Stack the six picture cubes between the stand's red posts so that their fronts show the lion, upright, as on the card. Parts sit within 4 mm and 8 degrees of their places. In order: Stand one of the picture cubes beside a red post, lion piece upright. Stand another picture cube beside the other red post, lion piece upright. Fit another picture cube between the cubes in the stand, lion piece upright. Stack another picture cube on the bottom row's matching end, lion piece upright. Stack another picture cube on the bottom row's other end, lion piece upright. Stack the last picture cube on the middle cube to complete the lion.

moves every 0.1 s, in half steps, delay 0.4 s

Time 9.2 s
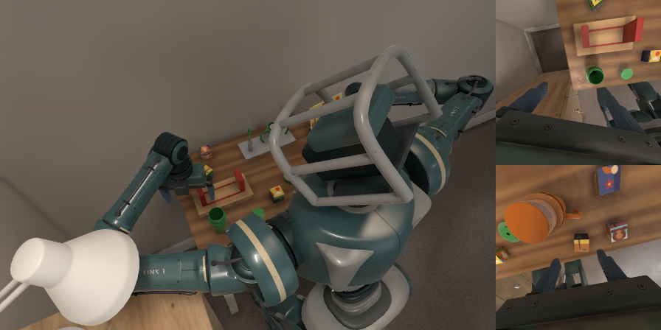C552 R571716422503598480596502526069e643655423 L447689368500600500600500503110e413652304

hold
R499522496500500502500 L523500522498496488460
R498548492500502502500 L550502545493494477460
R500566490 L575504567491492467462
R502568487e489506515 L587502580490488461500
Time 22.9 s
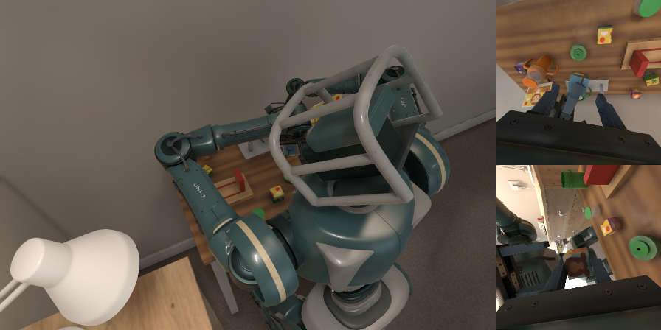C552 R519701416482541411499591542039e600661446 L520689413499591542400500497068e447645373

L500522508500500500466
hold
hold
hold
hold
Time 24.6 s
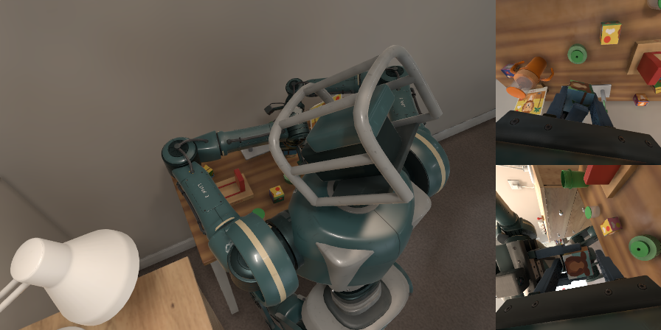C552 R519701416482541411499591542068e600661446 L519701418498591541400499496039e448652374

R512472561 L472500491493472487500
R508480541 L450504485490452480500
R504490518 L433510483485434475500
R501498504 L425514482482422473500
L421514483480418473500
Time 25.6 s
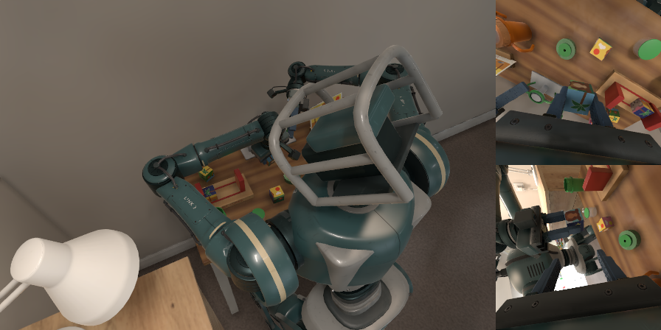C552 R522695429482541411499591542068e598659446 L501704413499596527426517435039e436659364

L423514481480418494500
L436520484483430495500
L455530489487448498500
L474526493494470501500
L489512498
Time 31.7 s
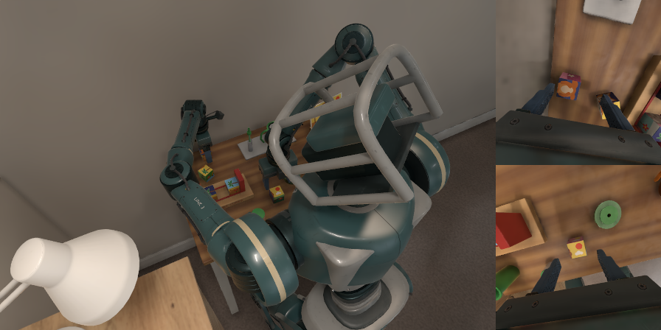C552 R509722400500600499594500533068e556613425 L445731445501600500537499407086e444670370

L500500500500500502460
L502500500500500500466
hold
hold
hold
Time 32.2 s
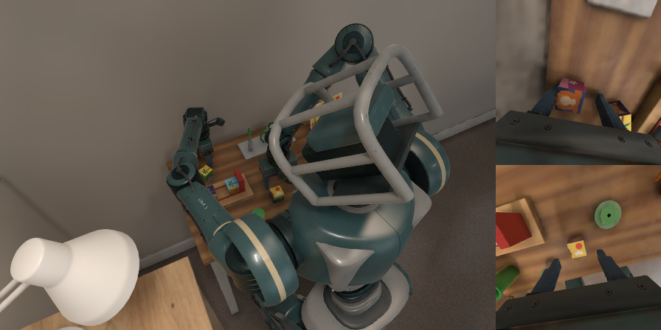C552 R509722400500600499594500533068e556613425 L445738446501600499537499407063e447674371

L500494500
L500464498
L503434493502500500493
R500500500 L512428467502500500504e447468468
L522438438500500500500e430468445
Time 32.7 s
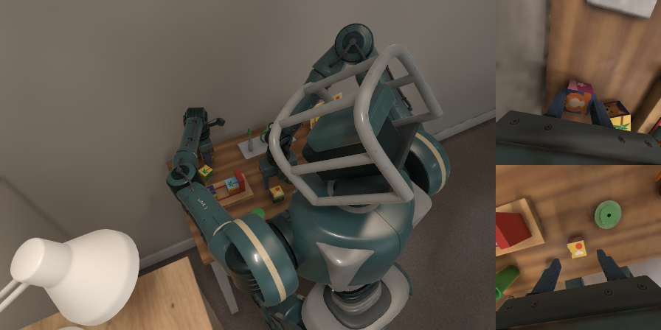C552 R509722400500600499594500533068e556613425 L445738446501600499537499407039e447674371

L528446417e430478436
L537452399e435486429
L541454388e440490422
L544456381e448488425
L541462390e460490434
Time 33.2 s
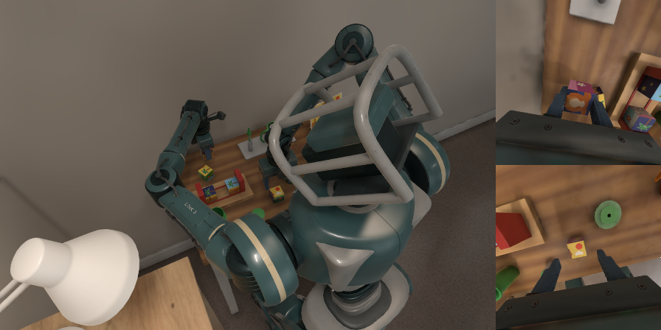C552 R509722400500600499594500533068e556613425 L449723436500600501537501407039e436668364

L532484414e474494452
L522506445
L509508474
hold
hold
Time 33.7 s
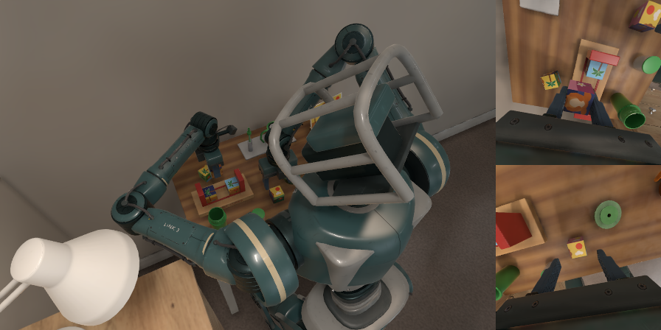C552 R509722400500600499594500533068e556613425 L459712407500600501537501407039e421664344

L502520500
L502538500500502500500
L500540500
L500532500
L500520500
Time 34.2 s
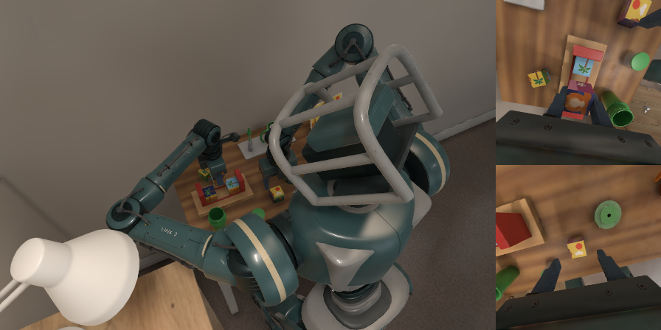C552 R509722400500600499594500533068e556613425 L461713402500600500537500407039e419664340

hold
hold
hold
L500500500500500498500
L498502500
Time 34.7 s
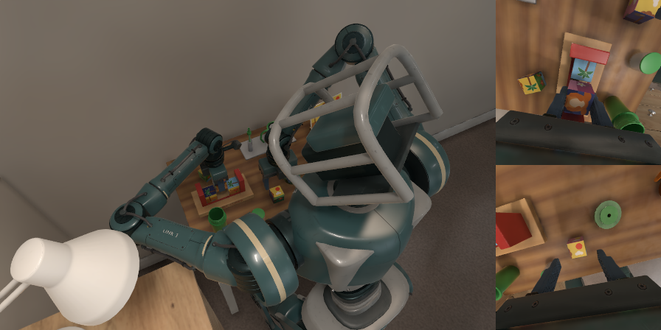C552 R509722400500600499594500533068e556613425 L461722402500600500536500407039e419668340

L498508500
L500514498
L500520500
L500524500
L502532500
L502536500
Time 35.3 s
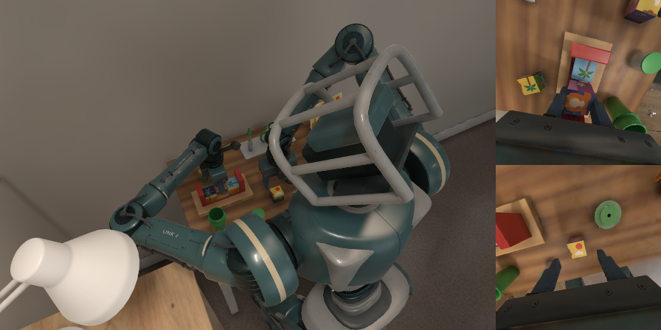C552 R509722400500600499594500533068e556613425 L461723402501600499536499407039e419669339

L500532500
L500522500
L500512500
hold
L500502500
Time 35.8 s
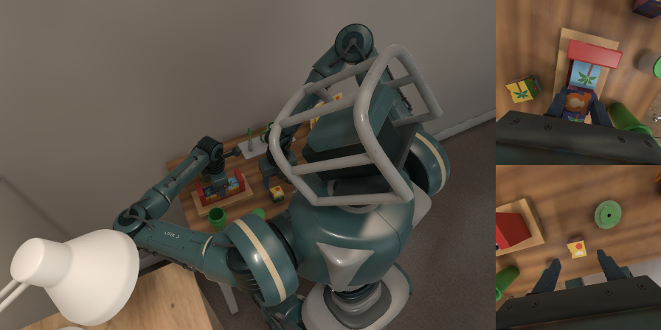C552 R509722400500600499594500533068e556613425 L461731402501600499536499407039e420673339

hold
L500502500498500498517
hold
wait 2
R500504500 L500494500
R498522498500502498500 L500468500
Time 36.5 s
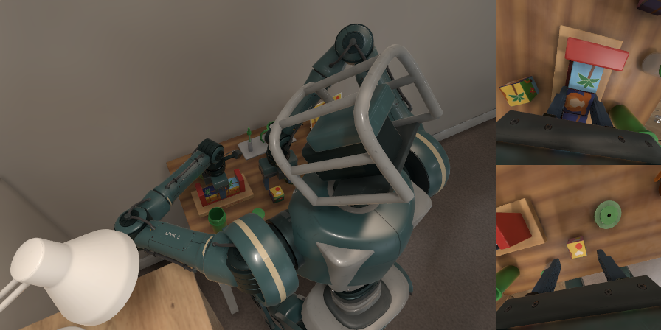C552 R509722400500600499594500533068e556613425 L461733402501600499536499407043e420674339

R496546499 L501438504502496498512
R494564499500502500500 L504412511500482490500e495462503
R496572499e461550508 L510398520498466480500e497460507
R498560498e480554520 L518410529494450469500e502474510
R500540500500500502466e494546522 L523432534488440462500
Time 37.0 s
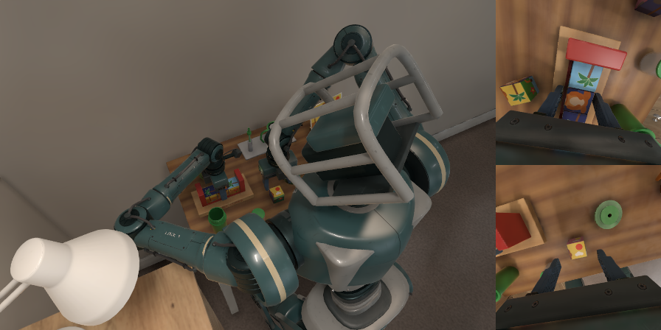C552 R509724400501600499595500532068e555614425 L461730402502600499536498407056e420673339

R500520500e501524514 L526444538484436458500
R500506500 L526446538479436457500
L524444538475438456500
L524444538469440457500
L527450535465444458500
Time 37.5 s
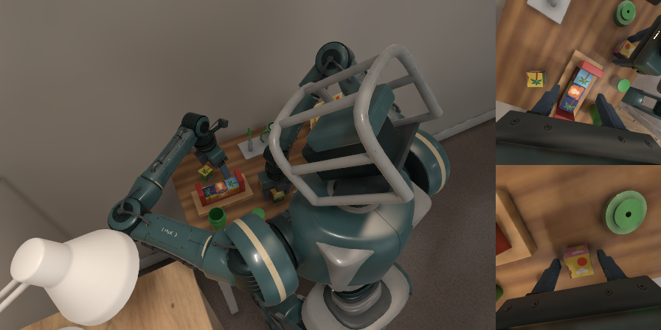C552 R508739399500600499595500532065e547626428 L465707408523597499565484426068e420665341

R500494500 L533458534466450462500
R496464503500496502493 L538484525472464471500
R491432508502486508504 L538506515482480483500e509510513
R478416523502464522500 L525512505493492493500
R463418538505442536500 L509504502500498498500
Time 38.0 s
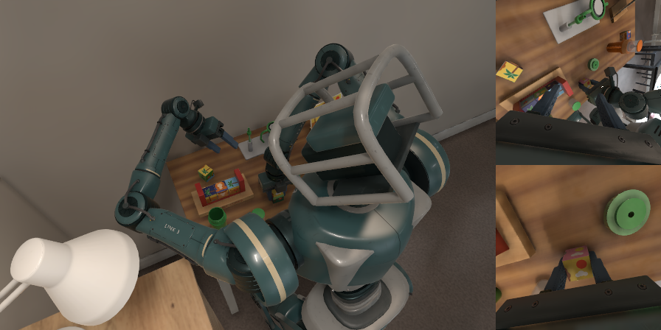C552 R508740399500600499595500532040e547627428 L471693417557582500579445473068e422666346

R454430546511430543500 L500502500
R454442544517428546500e584506530
R454448546524430546500e582522533
R456448545529434545500e580540535
R454448546536438546500e571538527
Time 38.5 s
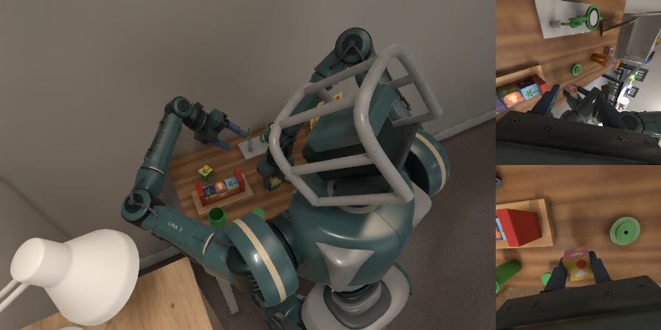C552 R504723404484599500583513555039e561619431 L479691422571570501570429503068e424668349

R458448545539442543500
R466458535533454534500
R476470525525470525500
R488484513513484514500
R497494505505496505500
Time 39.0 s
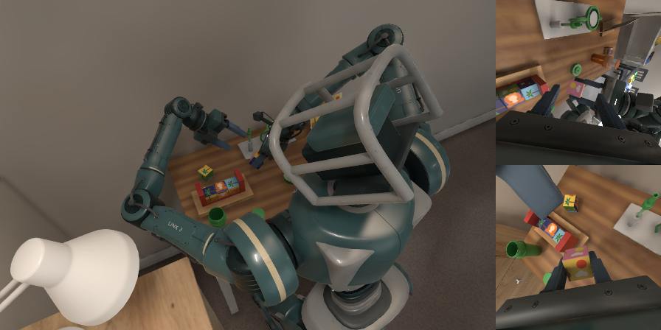C552 R491708416445583499524517595039e583625439 L479691422571570502570429502068e424669349

hold
hold
L516508499500500502500
L533518500503498504500
R500500500 L543528500
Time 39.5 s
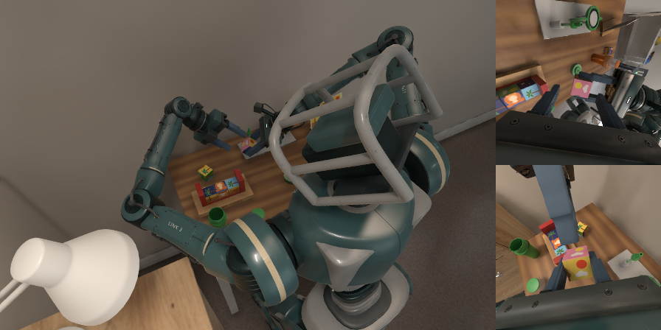C552 R486701422430571498497500600039e589627441 L479691422571570502570429502068e424669349

L543534500500500502500
L535532499500500502500
L524522499500500502466
L512510500500500500500
hold
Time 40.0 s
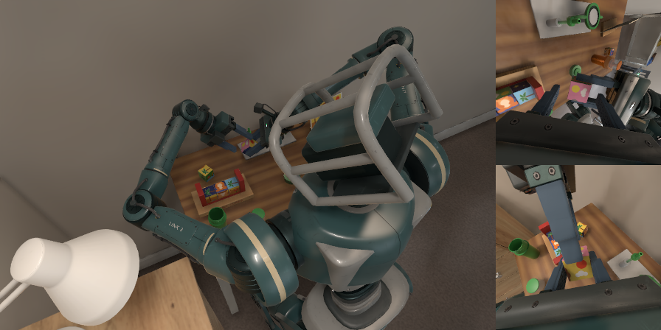C552 R486701422430571498498500600039e589627441 L485695422570572503571430502068e425670349

hold
hold
hold
R500502500500500500529
L500500500500500500493
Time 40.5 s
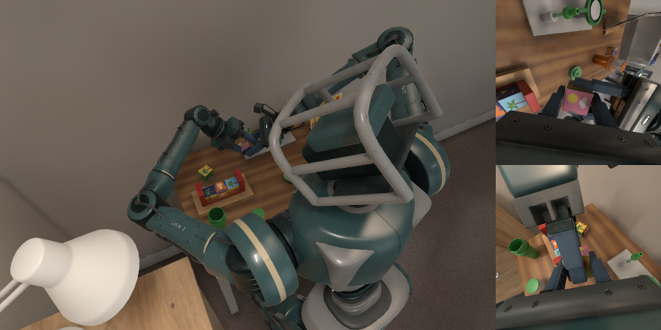C552 R486701422430571498498500600039e589627441 L491700422569572503572431502044e426673351

L500500500500500500504
hold
hold
hold
R502496500
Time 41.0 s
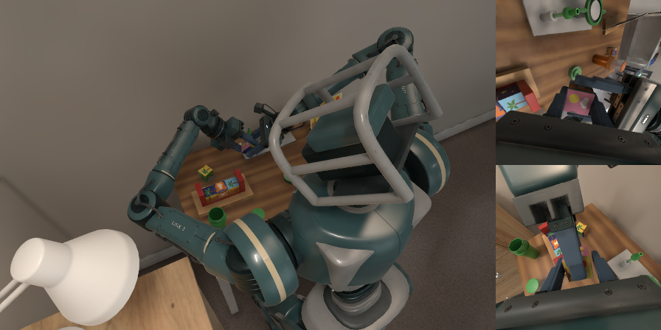C552 R486702422429571498498500600054e589628441 L490700422569572503572431502039e426673351

R522476500e531488494
R543458502e564492491 L498500498502502502500
R549450500e571500490 L490502492510512510500
R543458500 L479506486520524520500
R524476499 L469512480529538531500
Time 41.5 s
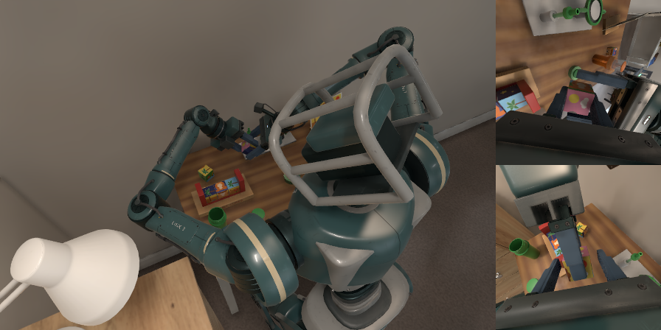C552 R486701422430571498498500600068e589627441 L490700422569572503572431502039e426673351

L464516473532548538500e491472494
L462520471531556543500e491468494
L462520471527560544500
L464518471523562542500
L464518471518562541500
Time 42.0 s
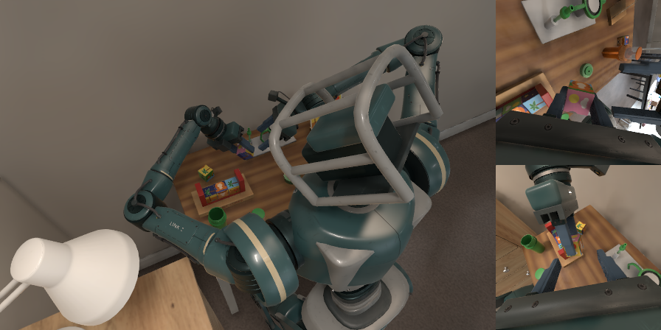C552 R496691422429571498498500600068e604626438 L485702418556583502580446474039e425671349

L464520471514562540500
L466522472508560539500
L473524479504546530500
L483528487502530518500
L491520494500516510500
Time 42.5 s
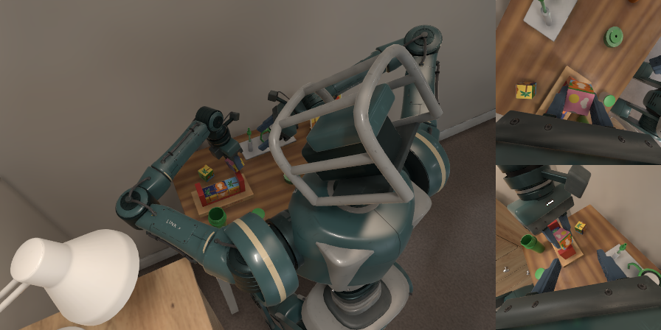C552 R496691422429571498498500600068e604626438 L475707410520598501563488424039e423664347

hold
L502500500
hold
L500502500
L502516498500498498500
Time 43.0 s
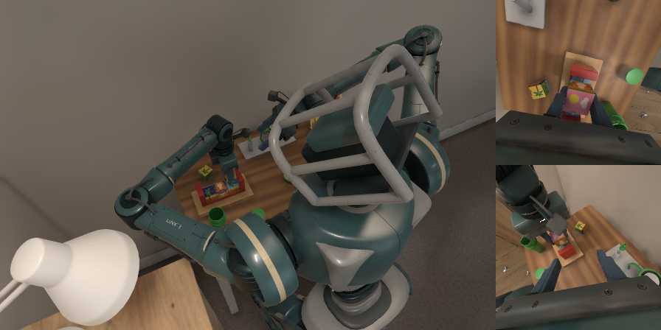C552 R496691422429571498498500600068e604626438 L470713406500600500537500407039e423663347

L504530497502498498500
L506536499
L506534501
L504528501e503504504
L502520502e500502500
hold
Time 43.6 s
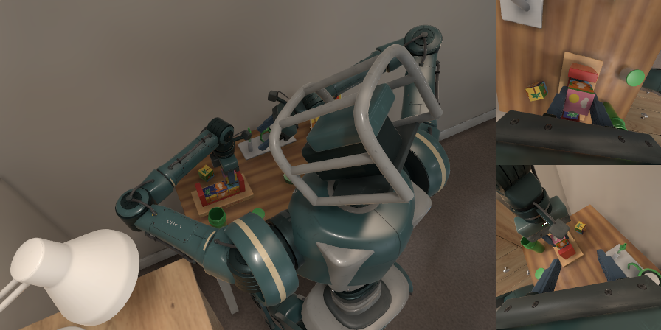C552 R496691422429571498498500600068e604626438 L470717406501600501538500407039e423665347

hold
hold
L502502500500500498517
hold
L500500500500500500500
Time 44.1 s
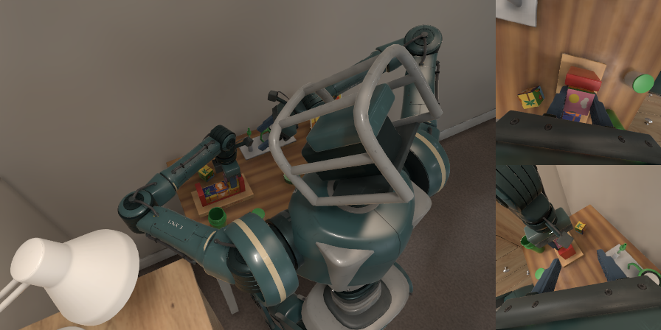C552 R496691422429571498498500600068e604626438 L471723406501600501538501408039e423667347

hold
R486510503501492494500 L498480498500500500512
R459526508507480486500 L493448497
R429544514512468479500 L475420489
R408558518515456473500 L450404473
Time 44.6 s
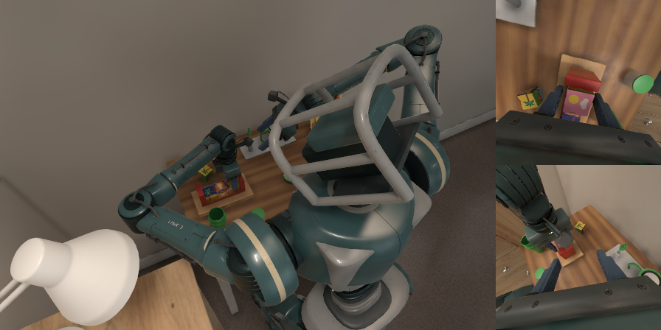C552 R496691422429571498498500600068e604626438 L471723406501600501538500407056e423668347

R398564520513448473500 L440410467
R400562518509446476500 L451436471
R409558516508450478500 L467460480
R423548513505458483500 L484480491
R433542513502462487500
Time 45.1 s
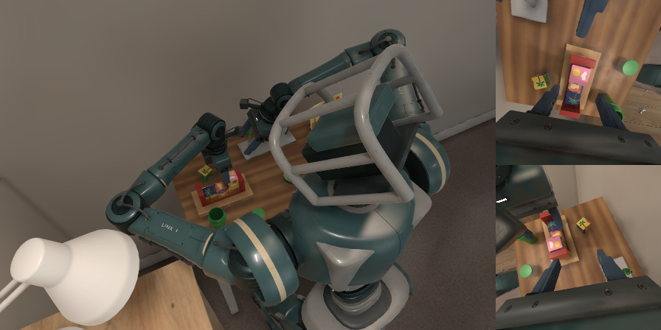C552 R479701426445583488470494595068e584629441 L464705402501600501538501407068e420661342

R437542513502466489500 L500500500
R448546504501474494500
R461546498501482496500
R480530500
R494512501
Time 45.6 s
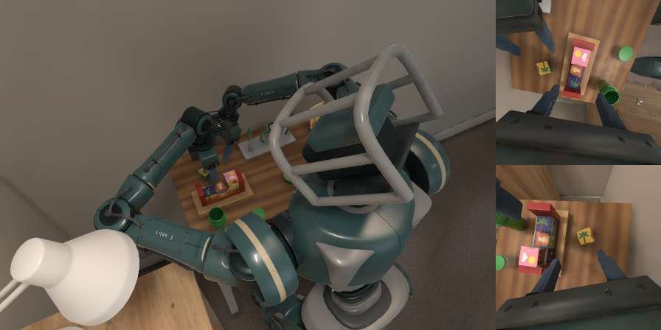C552 R457715429468591473433499574068e551649437 L458697398501600501538500407068e417656336

hold
R500500502500500500500
hold
hold
R491520496 L498496502505480493500
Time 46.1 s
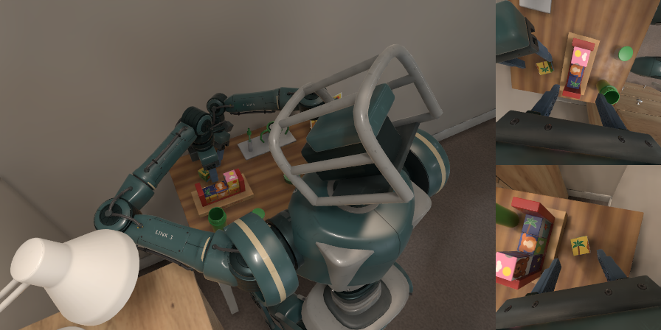C552 R451723429474592470425501566068e537659428 L458697398501600501538500407068e417656336

R482542489502502500500 L496492503507458482500e490500471
R476560482 L495488503507440474500
R476564480 L495486505508430468500
R483556485 L495484507505426462500
R488538490500500502466 L495484505500424459500
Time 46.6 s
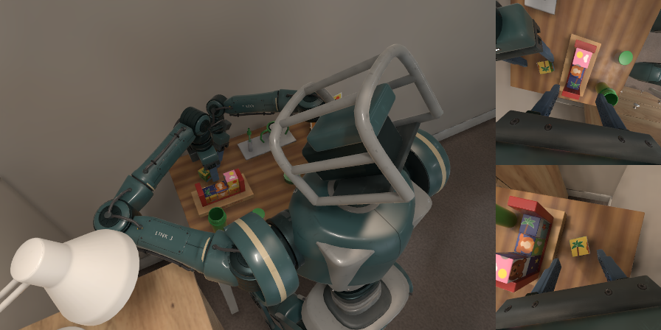C552 R449726428474592470425501566068e536660427 L458697398505600503547501412068e417657335

R495520495 L495482505493426456500
L495482505491430455500e493504455
L493482507488430451500
L493482505484432448500
L497486507479436447500
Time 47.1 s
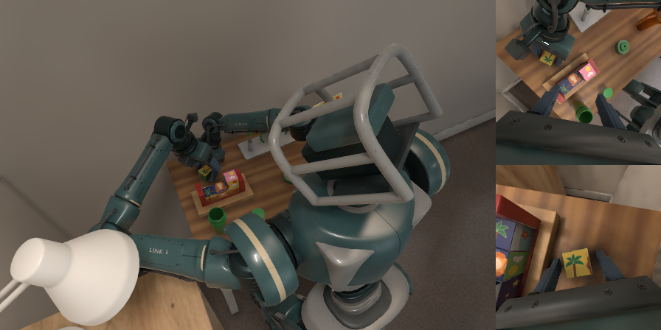C552 R444740424474592470426500567061e528670418 L457693400530593519589479460068e414659323

R500494502 L502492510478442449500
R508468509500500500493 L513508516482460463500
R515440515498502502504 L524522518489476478500
R520420508491508514500 L521518512496490489500
R520412496483514526500
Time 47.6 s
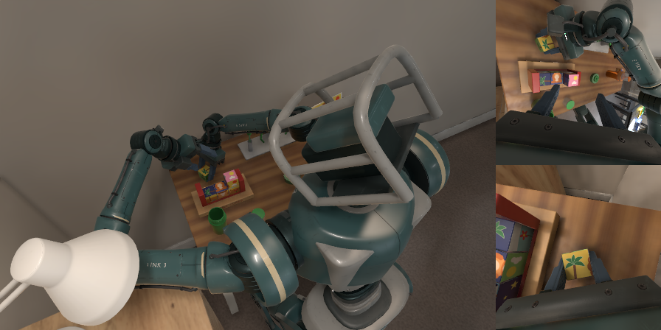C552 R445740424474592471426500567040e528671418 L456688401555577533575437522068e413662312

R524414479476516533500e605464575
R533426461471516538500
R543434449466518544500
R551436439460518547500
R555438438460516545500
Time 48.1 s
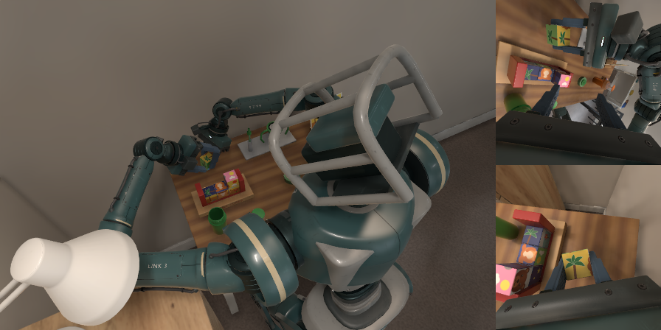C552 R449722425460585466431496572039e541661432 L459691404561570537560429537068e413665311

R545448450467512537500
R530464465476508525500
R515482481486502513500
hold
hold
